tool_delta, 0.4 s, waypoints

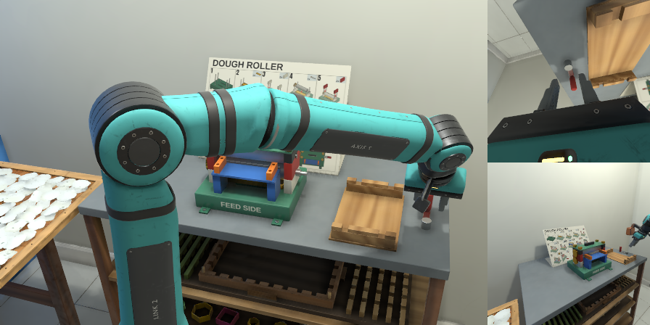R 370 642 888, 16 89 42, -94 0 35, 38. Base. Camera 737, -3 50 86, 100 5 0

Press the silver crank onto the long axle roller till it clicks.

R500498511500500498500
